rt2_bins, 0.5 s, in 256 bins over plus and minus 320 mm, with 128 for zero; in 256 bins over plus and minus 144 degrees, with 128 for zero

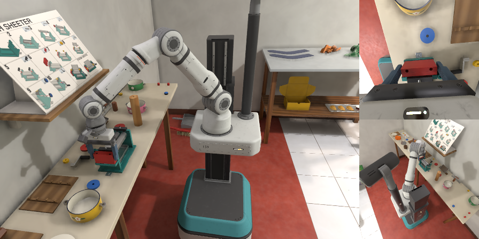R 451 -419 94, 0 0 -100, 3 -100 0, 91. Base. Camera 1151 75 713, -84 -20 -51, -20 98 -6

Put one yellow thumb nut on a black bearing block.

0 128 128 131 128 128 128 29 128 128 128
